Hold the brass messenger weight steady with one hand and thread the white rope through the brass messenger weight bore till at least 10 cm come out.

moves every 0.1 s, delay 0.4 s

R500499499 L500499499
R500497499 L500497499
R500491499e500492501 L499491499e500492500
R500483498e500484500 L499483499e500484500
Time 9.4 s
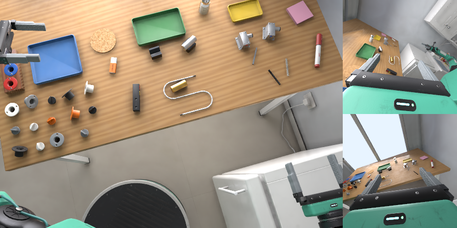C578 R588685260481516597598511518110e603671114 L414674336598517506512463408110e326720266

R499477498e500480501 L499477498e500478501
R499474499e500479501 L500474498e500476502
R500477499e501479501 L500476499e500477501
R500478499e501478501 L500477500e500478501
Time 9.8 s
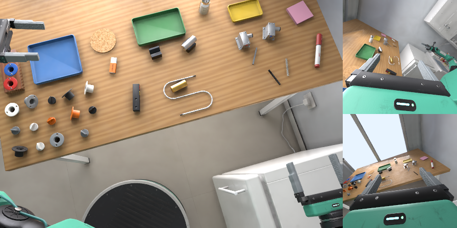C578 R588681260481516597598511518110e603667114 L414670336598517506512463408110e326716266

R500479499e501479501 L499479499e500479500
R500479499e501480501 L499479499e500480500
R499479499e501481501 L500479499e501480501
R499481498e501481501 L500480499e501480500
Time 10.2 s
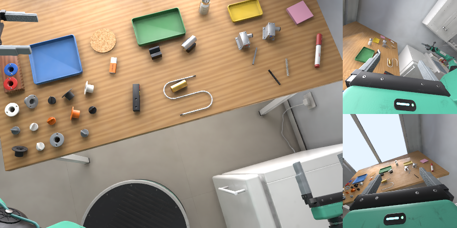C578 R588670260481516597598511518110e603657114 L414658336598517506512463408110e326706267

R500485498e501482501 L499485498e501483498
R500492499 L499492498
hold
hold
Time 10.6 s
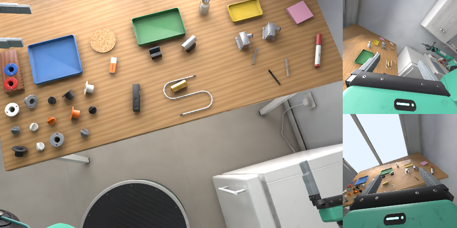C578 R588662260481516597598511518110e603648114 L414651336598517506512463408110e326697266

hold
hold
R500503500501501500460 L503502498500500501460
R500507503502502501460 L507505498500500502460
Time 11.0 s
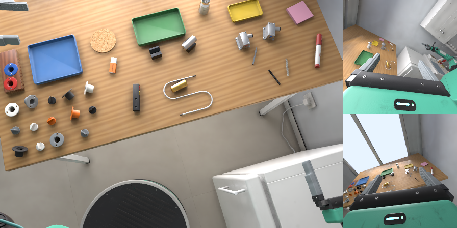C578 R588661260480516597598511518110e603646114 L414649336598517506512463408110e326695266

R500509505503502501460 L509506498501499502460
R500509505503502501460 L509506498501499502460
R500509504502502501460 L508506498500500503471
R500509504502502501475 L507505498500500503500
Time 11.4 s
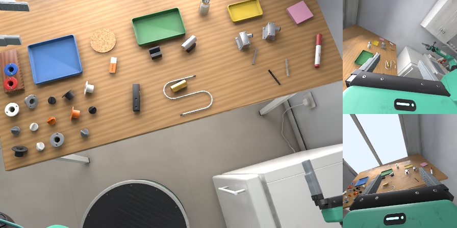C578 R588662261482515597598512516089e603647115 L416650336598519506513463408088e326694266

R499511506503503502500e505514509 L510507498501499503500e500498501
R498518511504505503500e507515514 L517511497501499504500e500495503
R496526516505506503500 L523515497501499506500
R494529518504507504500 L527518497501499508500
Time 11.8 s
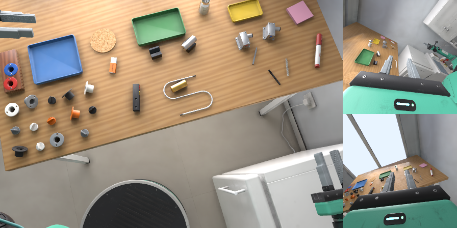C578 R588667264485511598598513514025e605650117 L420653336597523507515464408041e326693266

R489533520501510506500 L533521497501498509500
R482535523499512508500 L538523495502498511500
R475535522494513508500e514511551 L540524495502498512500e516496522
R472530519490513508500e511507553 L540525496501497511500e523504524
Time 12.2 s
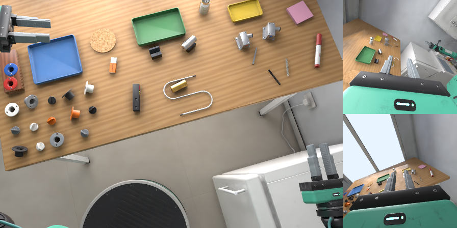C578 R587676270493504600598517507025e609655126 L429660335595531509519467408041e326690269

R470524515488511507500e508504553 L539525495501497511500e527508525
R469520512487510507500 L539526495502498511500
R469517509485510506500 L538527495502498511500
R469518507484510505500 L538529495502498511500
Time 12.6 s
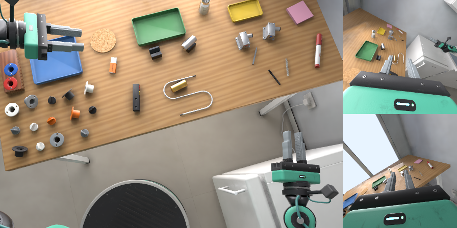C578 R577691280510513599595528486025e614660147 L447671334588546512528472408041e332688278

R469517506485509505500 L537531495501498510500
R469517505485509505500 L535532495501498510500
R469518505484510504500 L533533496501498510500
R469519504484509504500 L531534496502498509500
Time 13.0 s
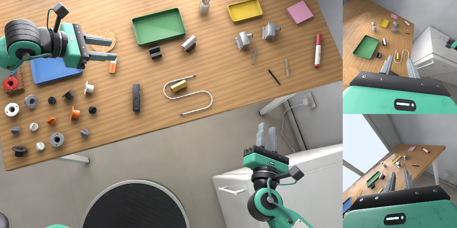C578 R563700285523535591589531466025e615661170 L464684333578560516534480408041e345692288

R468520504484509504500 L530537496502498509500
R469522503485510503500e477503555 L528537496501498508500
R469525503485510503500e473507552 L528537496501499508500
R468528504484510503500 L527539496501499508500
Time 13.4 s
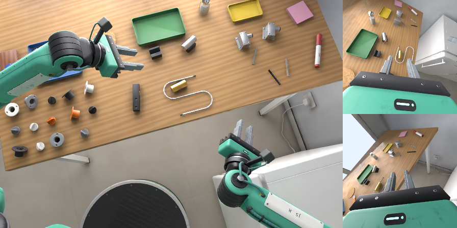C578 R548710287532559574580525445025e609662196 L481701331567572520540488409041e361698295

R469532505485510503500 L526538496501498507500
R468535505486510503500 L525539495501498507500
R472534505488509503500 L521534496501499507500
R477531505490508503500 L518529497501499506500
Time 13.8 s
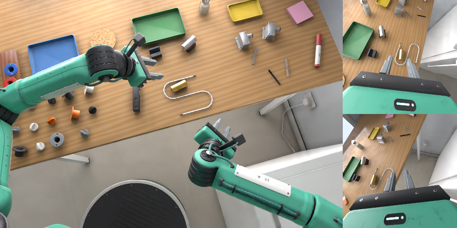C578 R534722289539576552569513429025e597666218 L493718331557579522543493410041e374704297

R482526504493507502500 L515523497501499504500
R487519502496505501500 L511517497501499503500
R493509500498502501500 L505508498
R498502500
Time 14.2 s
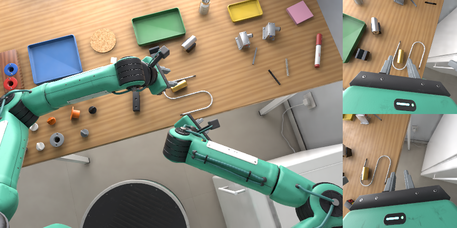C578 R524735292542584534560503420025e583675232 L501732330550584523545498411041e386709297

R500499500500500500500
R500499499
hold
hold
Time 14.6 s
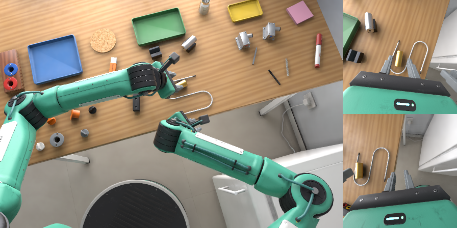C578 R520741293542586529556500417025e579679235 L504737329547585524546500411041e390710296

R501498499 L500498499
R501498498
L500498498
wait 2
L500501499
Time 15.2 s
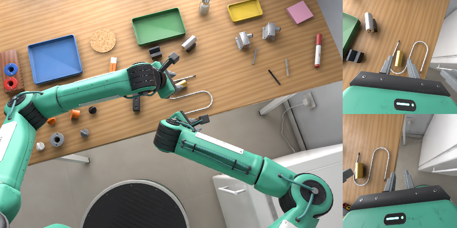C578 R521740292543586529556500417025e579679235 L504736329547585524546500411041e390710296

L502512499
L504524500
L505527500
L505524500
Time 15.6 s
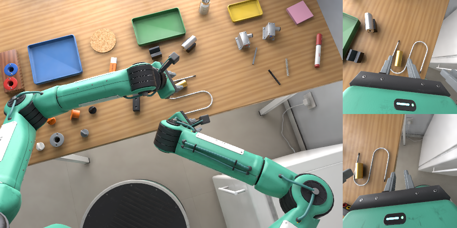C578 R521740292543586529556500417025e579679235 L504737329547585524546500411041e390710296

L503518500
L502513500
L501506499
hold
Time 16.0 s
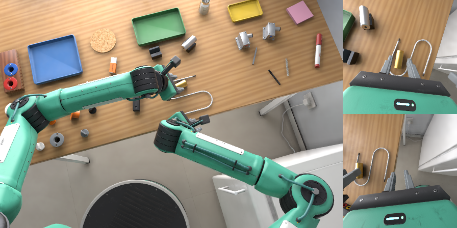C578 R521740292543586529556500417025e579679235 L506746330547585524546500411041e391714294

hold
L500500499
L500502499500500500460
hold
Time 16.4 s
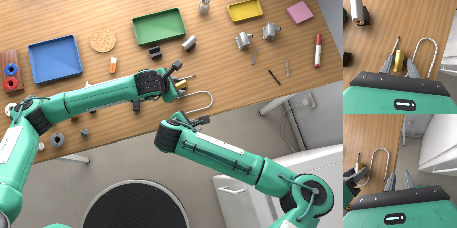C578 R521740292543586529556500417025e579679235 L507751330547585524546500411041e392715293

hold
hold
R500499500 L500497499
R502501504 L500487499
R505503509 L501476500499499499500
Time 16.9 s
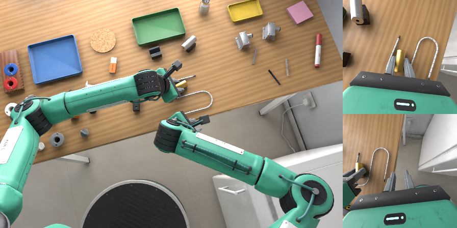C578 R521740292543586529556500417025e579679235 L507752330547585524546500411024e392716293

R508504513500501500500 L503477502495497495500
R510506517 L505484504491496491500
R511507519 L506492505489495489500
R512507520501501500500 L507496505489494489500
R512507520 L507498504488494489500
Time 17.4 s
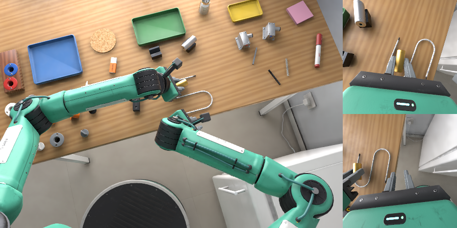C578 R523742296543586528555500417025e579679235 L508745330550584522547495412024e392714294

R511507519500501500500 L507498504488495489500
R509509515 L507498504489495489500
R506511511 L506499505489494489500
R504512506 L505499504489494490500
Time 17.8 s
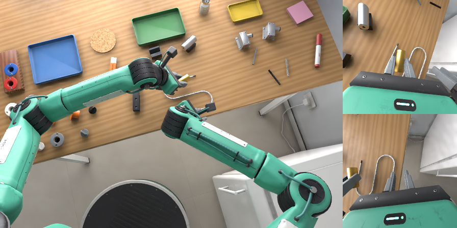C578 R527745304543586528554500416025e578680236 L510743333560579514551475418024e391716292

R501512501501500500500 L505498503491496491500
R500510499 L504498503493497493500
R500507499 L503498502495497495500
R500503499 L502498500498498497500
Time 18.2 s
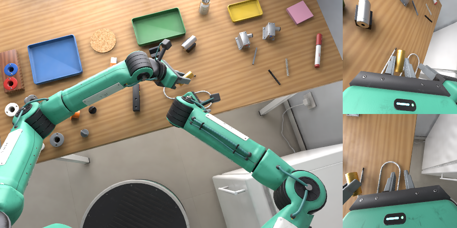C578 R531750311543586527554500416025e576682237 L513743336573569505552451430024e392720289

hold
hold
hold
R500503499500500501476
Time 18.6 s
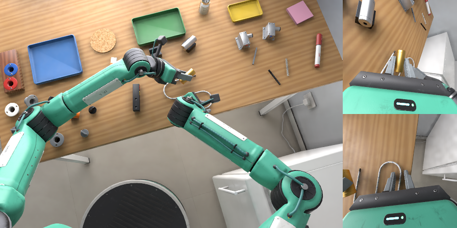C578 R531753311544586528554500416025e575683237 L515743337578563503550441436024e393722287

hold
hold
hold
R500497501
R500486502
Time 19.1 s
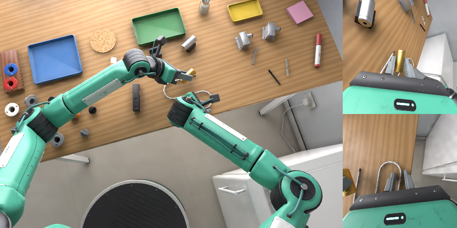C578 R531753311544586527554500416005e575683237 L515743337578563503550441436024e393722287

R503479510504499503500e506488500
R508480523508498507500
R513486532511497510500
R515490535512497510500 L500498499
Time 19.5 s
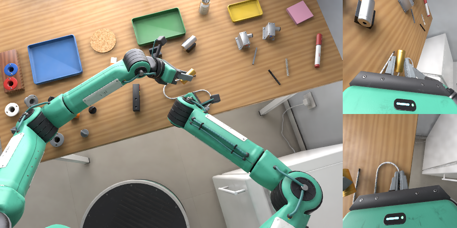C578 R531751312543586528554500416003e576682237 L515743337578563503550441436024e393722287

R514491536512497510500
R514491537513496511500
R514492536513496511500
R514492536513497510500
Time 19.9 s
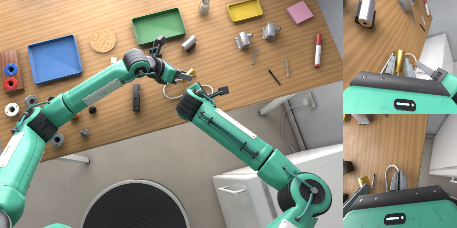C578 R535745325531586541556519419003e580680234 L515743337578563503550441436024e393722287

R513491535512497510500
R513491534512497510500
R509492532511497509500
R502494528508497507500
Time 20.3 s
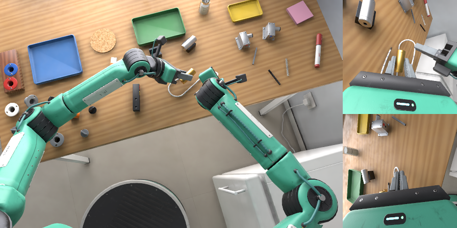C578 R540742339516582555555539426003e582682231 L515743337578563503550441436024e393722287

R495496523506498504500e486501512
R490498515503500502500
R491498508
R496499502
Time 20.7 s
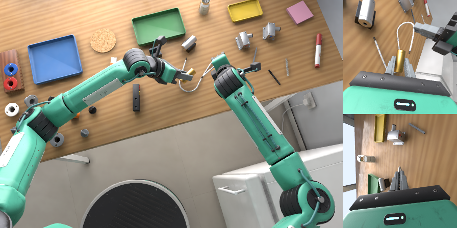C578 R545738356501573568551558437003e580684232 L515743337578563503550441436024e393722287

hold
R500499499
hold
R497499498
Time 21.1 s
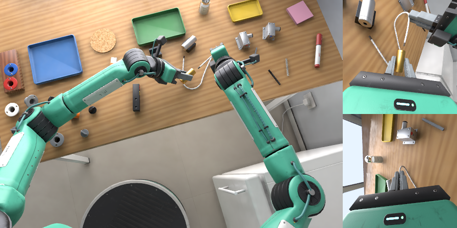C578 R542738360500571570550561438003e576684236 L515743337578563503550441436024e393722287

R493500497
R490501495
R489500492
R488500489500498501500
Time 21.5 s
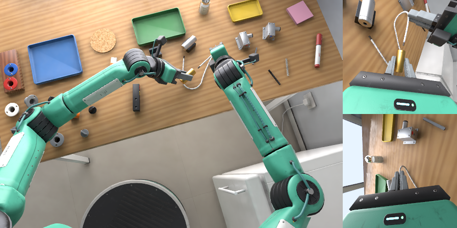C578 R541738360500571570550561438003e576684236 L515743337578563503550441436024e393722287

R486502487499495501500
R483503484498493502500
R481502483497493503500
R480502482497492503500
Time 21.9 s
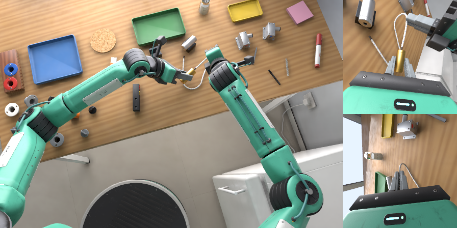C578 R536739357498571570551561439003e576685235 L515743337578563503550441436024e393722287

R480503482498492502500
R482502484498493502500
R486501487498494502500
R490500491499496502500
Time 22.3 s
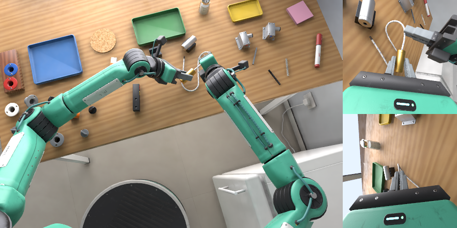C578 R528741350488574566555560443003e579686232 L515743337578563503550441436024e393722287

hold
hold
hold
hold
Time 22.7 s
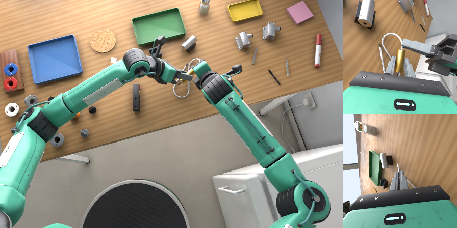C578 R523742345481575564558561446003e580686231 L515743337578563503550441436024e393722287

R500498499500500500516
hold
hold
hold
R503493494
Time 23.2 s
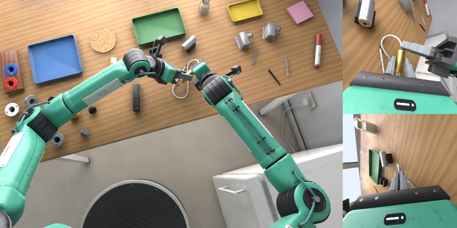C578 R522742345481575564558561446019e580686231 L515743337578563503550441436024e393722287

R508482487
R505477479501499502500
R494482471502496505500
R483493468503494509500
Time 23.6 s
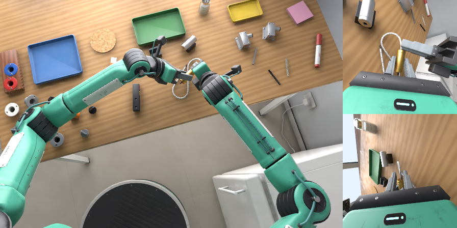C578 R523740344481575564558561446019e581686230 L515743337578563503550441436024e393722287

R475501467503493512500e512511479
R471508471503492512500
R470513478503493511500
R473516492503495508500
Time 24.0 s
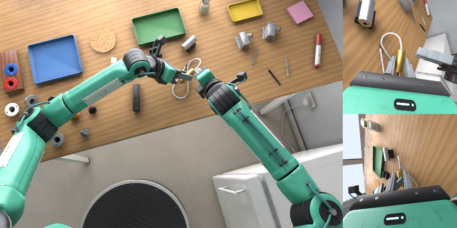C578 R521734333472571564556567450019e589685221 L515743337578563503550441436024e393722287

R479518508
R487516516500499501500 L499499499
R492512515
R497506509
